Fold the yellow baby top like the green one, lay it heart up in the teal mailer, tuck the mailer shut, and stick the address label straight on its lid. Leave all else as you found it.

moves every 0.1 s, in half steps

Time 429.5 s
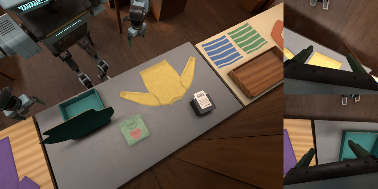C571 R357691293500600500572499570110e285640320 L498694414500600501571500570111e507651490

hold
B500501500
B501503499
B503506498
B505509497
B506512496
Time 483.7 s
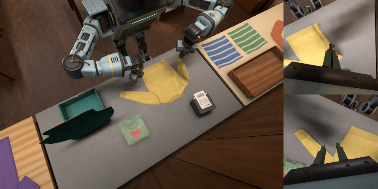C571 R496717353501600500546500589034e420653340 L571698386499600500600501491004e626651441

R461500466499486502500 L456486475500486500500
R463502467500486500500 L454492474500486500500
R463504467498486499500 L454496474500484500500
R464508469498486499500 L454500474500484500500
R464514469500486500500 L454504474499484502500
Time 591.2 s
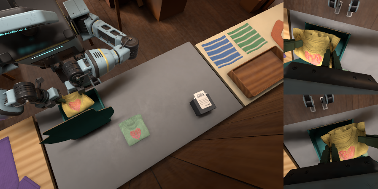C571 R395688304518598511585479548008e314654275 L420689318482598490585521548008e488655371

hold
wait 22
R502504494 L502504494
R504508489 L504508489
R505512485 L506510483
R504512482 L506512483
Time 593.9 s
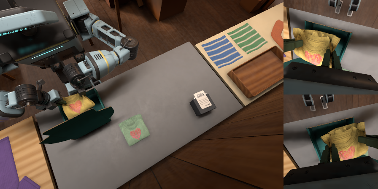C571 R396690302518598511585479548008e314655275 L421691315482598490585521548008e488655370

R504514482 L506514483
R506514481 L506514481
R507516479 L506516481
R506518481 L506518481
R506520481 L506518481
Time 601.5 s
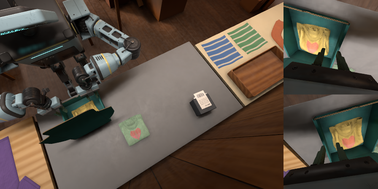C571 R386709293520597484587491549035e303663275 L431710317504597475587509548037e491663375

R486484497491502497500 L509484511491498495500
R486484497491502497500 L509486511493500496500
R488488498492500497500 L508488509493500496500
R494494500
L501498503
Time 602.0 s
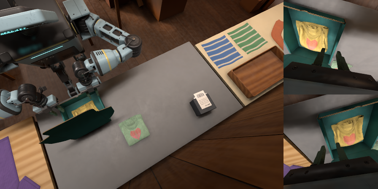C571 R383706292521595478587492549035e300661275 L432707319507595469587509548037e493661378

hold
hold
R497494497497498497500 L504494499497496503500
R496488492496496494500 L508488501493492508500
R496484488496494494500 L510484501492490510500
R494484487495492496500 L513482500492490512500
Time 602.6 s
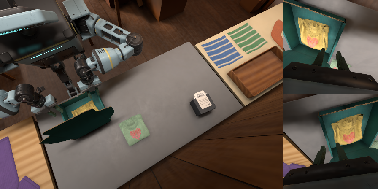C571 R383704291525594476585490551035e298660276 L434705319505594466584515552037e495661382

R492484487495492496500 L515480499491490514500
R492482487494490494500 L515480499491488516500
R490480484494490494500 L516478501489486515500
R491478482492490493500 L517476499488486517497
R491476482492490491500 L519474500488486517497
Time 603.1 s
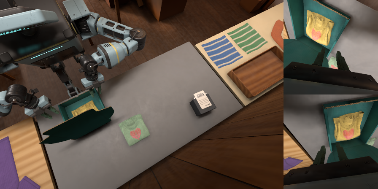C571 R380699287532591473580489559035e290659277 L438699319496590457574532559034e499662392

R491476482492488491500 L519472500488484517500
R489474482492488493500 L521472501485484518500
R490474480492488493497 L522472499485484520500
R490474480492488491497 L522470499485484520500
R490474480492488491500e461488515 L522468499487482521500e511494550
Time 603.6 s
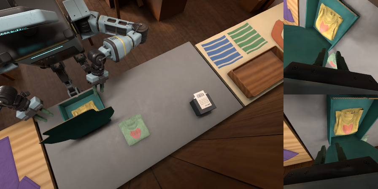C571 R378692282542586471572488568032e280658280 L444692319488582444558551563034e502663405

R489472482492488491500 L523468499487482521500
R489472482492488491500 L525468500485482518500
R489472482492488493500 L523470499485484518500
R488474479490488492500 L523470499487484521500
R488474479491488491500 L523468499487484521500
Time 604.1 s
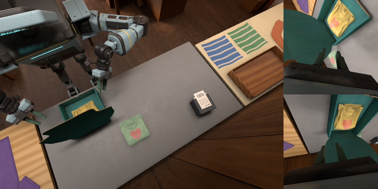C571 R375685277552580470563489577032e271656284 L450683319484572432536568563034e504662417

R489474482492488491500 L523470501485484518497
R491474482492490491500 L523472501485484518500
R491476482492490493500 L523472499487484519500
R489476482492490493500 L522472499488484517500
R491476482492490493500 L522472499488484517500
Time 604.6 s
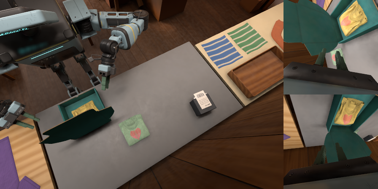C571 R372678272561574470553490584032e263656289 L457675319484560421514580558031e503662427

R490478484494490494500 L519474500488486517500
R492480487496490494500 L519476500489488515500
R492482487494492494500 L519478500489488513500
R493484489494492494500 L516480501492490512500
R493484489496492494500 L515482501492490512500
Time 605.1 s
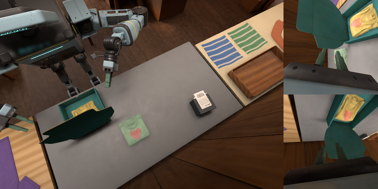C571 R370673269567568472545492589032e259656292 L462669319486549414496586550031e502661433

R495486490497494497500 L513484500492492510500
hold
hold
hold
R499494496499494502500 L501492496503500505500
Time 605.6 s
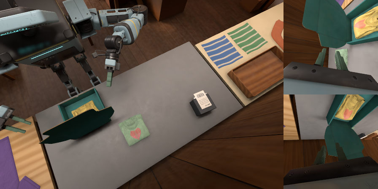C571 R369671267569567473543493590032e258656293 L463667319487546412491588547031e502661435

R499488489499490502500 L503484491507500511500
R501486485499486504500 L504480487510500514500
R503486484499484504500 L503478486511502516500
R504482482499482504500 L505476485513502519500
R502480482499482504500 L504474482513502519500e504490468
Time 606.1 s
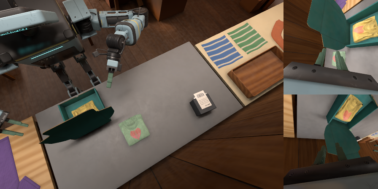C571 R369667264570569481531495595032e260655291 L464662316480551416480581555031e503660429

R504482480498480506500 L503474480515502520500e504486463
R504484480498480506500 L503474480514502521500
R507484479496478505500 L503474478515502524500
R507486479498476506500 L502474475515500524500
R509486478498476506500 L501474473517502525500
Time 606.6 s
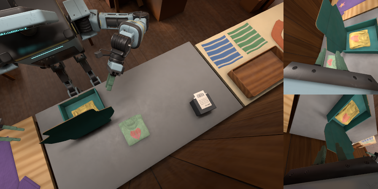C571 R371662259569572494511497599032e266654287 L464654310467556424465567565031e504658418

R509488478498476506500 L499474472517502525500
R511492480497476508500e536488480 L499476472517502525500
R513494481497476508500 L497478472517502525500
R516496482496476505500 L497480470516502527500
R518496483497474503500 L498478468516502527500e490486454
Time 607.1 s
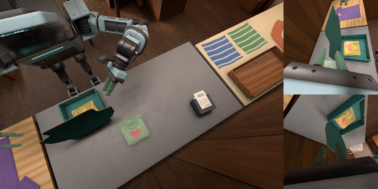C571 R374660254565576508488500599032e277652282 L464648303451558435453546576031e502656404

R518502483499474504500 L498484468520502523500
R521504482499476502500 L498488468520502521500
R521508482500476500500 L499492464523504520500
R521502482501476498500 L500488462522504518500
R520504484500476500500 L495490465522504516500
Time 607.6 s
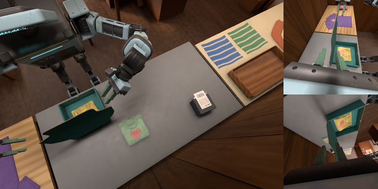C571 R379660249560576523464500593032e289651278 L463644294437558448449520584031e498652388

R519506487500478500500 L494492468522504516500
R516506490500482500500 L490494473520504515500
R514508496500488500500 L487498477517502512500
R515514501500494500500 L483506482
R515518505 L482512484501500503500
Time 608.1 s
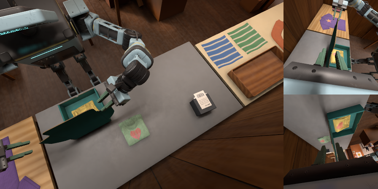C571 R384662247556576532451500587032e298651276 L460644287429558460451500587031e491649376

R516520508 L484518486
R515518507 L485520489500500500500
R509512505 L491514495
L496504499
hold
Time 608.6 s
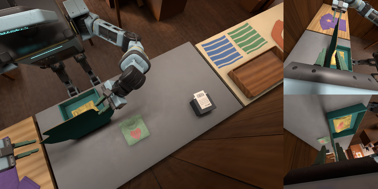C571 R387666248556576532451500587032e299653275 L457647284429557459451500587031e491651375

hold
R500502500 L496500505
R501504503500500500497 L492500510
R503506505 L490500511
R502506507 L490500511500502500497
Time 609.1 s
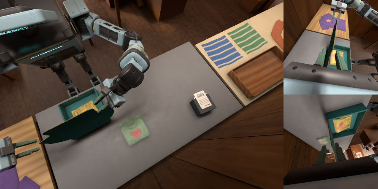C571 R387667249556577532451500587029e299654275 L455647286429557459451500587031e492652377

R503508505 L491502508500502500497
R504508506 L490504505
R506510506 L489506501
R506510506500500500496 L490506499
R507510504 L486510497
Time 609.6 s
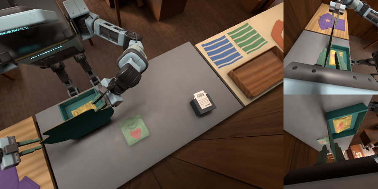C571 R388669251556577531451500587025e298655275 L453648287429557460451500587028e492653377

R507510504 L485512495500500500496
R507510504 L484514491
R507508504 L483514488e497500495
R506508502 L483514488
R506506502500500500497 L483512488
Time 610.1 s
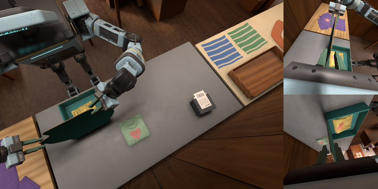C571 R390672251556577532451500587025e299657275 L448652284429557460451500587024e492654376

R506506502 L485512489
R506506502 L489512490
L494506492
hold
L500502500
hold
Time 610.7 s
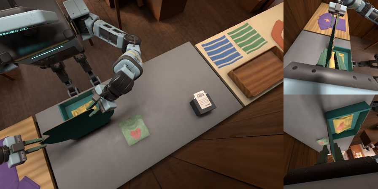C571 R391673252556577532451500587022e300657275 L446654282429557460451500587024e491655374

hold
hold
R500500500500500500497 L500500500500500500497
hold
R500500500500500500497 L500500500500500500497
hold
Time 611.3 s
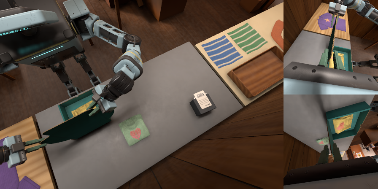C571 R391673252556577532451500587015e300657275 L446654282429557460451500587018e491655374

L500500500500500500496
hold
R500500500500500500497 L500500500500500500497
hold
R500500500500500500497
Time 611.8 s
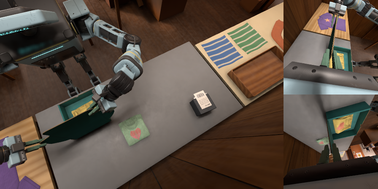C571 R391673252556577532451500587009e300657275 L446654282429557460451500587011e491655374

hold
R500500500500500500497 L500500500500500500497
hold
R500500500500500500497 L500500500500500500497
hold
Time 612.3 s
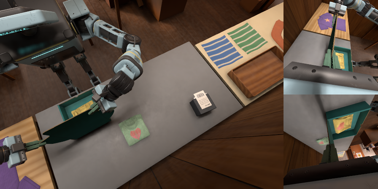C571 R391673252556577532451500587003e300657275 L446654282429557460451500587003e491655374

hold
R500500500500500500507
hold
L500500500500500500507
hold
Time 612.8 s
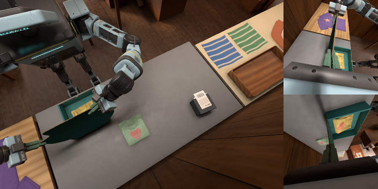C571 R391673252556577532451500587003e300657275 L446654282429557460451500587003e491655374

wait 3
L499500502496500499500
L499500504491500495500
L499500504487500494500
L499500504485500493500
L497500503484500492500
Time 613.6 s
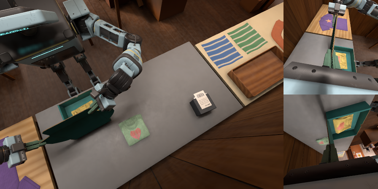C571 R391673252556577531451500587003e300657275 L446654283431557455451510587003e492656377

L496500505482500490500
L496500505482500490500
L498500506482500490500
L499500504480500489500
L497500503478502489500
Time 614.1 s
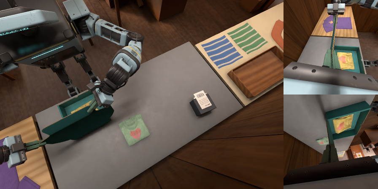C571 R391673252556577531451501587003e299657275 L445654284437555446453527584003e495658382

L496500505478502489500
L496500505478500489500
L498500506477500488500
L498502506477500488500e511506525
L496502505477502488500
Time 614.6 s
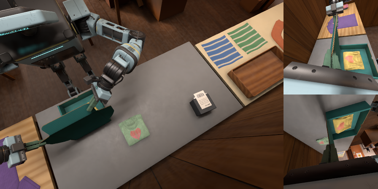C571 R391673252556577531451501587003e299657275 L444655286443551436457548577003e497660387

L496502505477502488500
L496502505476500490500
L496502505476500490500
L496502505477502488500
L496502505478502489500
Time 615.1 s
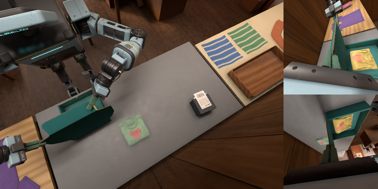C571 R391673252556577531451501587003e299657275 L444656287448543426463566565003e499663393

L496502505478502489500
L496502505478502489500
L497504503478502491500
L499504504478502491500
L499502504478502489500
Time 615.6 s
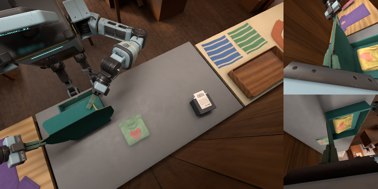C571 R391673252556577531451501587003e299657275 L443657288452534419471581552003e500667397

L497502503480500489500e504506518
L497502503480500491500
L497504503482502492500
L499504504482502490500
L499502504484502491500
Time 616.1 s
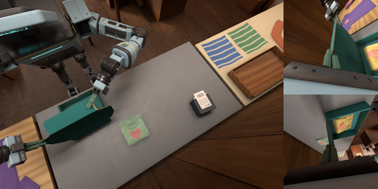C571 R391673252556577531451501587003e299657275 L443658288454525415479590538003e501669401

L497502503485502493500
L497502503487502494500
L497500503491502497500
hold
hold
